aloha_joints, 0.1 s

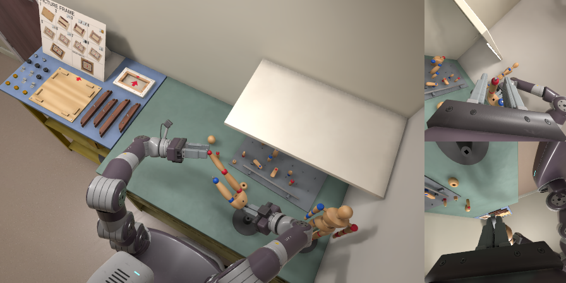R joints 27 -4 13 117 -129 -83 58, 343 -138 220, 11 81 -57, -97 21 11, 7. L joints 18 4 3 126 -84 -90 -92, 417 70 342, 37 -92 8, -73 -24 65, 35. Torso joints 566. Base. Camera 57 -154 1284, 39 21 -90, 49 -87 0
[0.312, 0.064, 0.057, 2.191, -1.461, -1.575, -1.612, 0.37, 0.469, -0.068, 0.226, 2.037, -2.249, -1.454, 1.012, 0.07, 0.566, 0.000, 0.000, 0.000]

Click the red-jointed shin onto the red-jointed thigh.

[0.380, 0.030, 0.073, 2.242, -1.532, -1.590, -1.612, 0.37, 0.553, -0.069, 0.191, 1.995, -2.247, -1.510, 1.064, 0.00, 0.566, 0.000, 0.000, 0.000]
